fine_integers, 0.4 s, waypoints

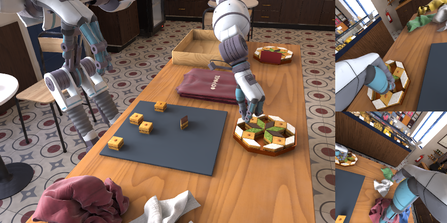R 573 -391 406, 0 0 -100, 100 0 0, 119, tips 21 -14 152, 30 130 154, 6 130 155. L 820 66 71, 1 0 -100, -94 35 -1, 0, tips 21 -49 153, 26 -65 155, 9 -54 87. Base. Camera 1122 -764 652, -53 65 -54, 79 61 -5
57265,-39052,40643,22216,22206,4,11900,2127,-1356,15191,2995,12957,15361,574,13025,15452,81964,6593,7067,-17836,25758,-44,0,2090,-4878,15254,2572,-6511,15525,868,-5446,8689,0,0,0

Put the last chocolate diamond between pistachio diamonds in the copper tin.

57293,-39075,40618,22224,22200,3,11900,2125,-1353,15192,2996,12954,15362,572,13023,15453,82612,6847,4230,-19674,24459,-8,52,2105,-5163,15196,2560,-6314,15502,867,-5446,8601,-6,-12,3
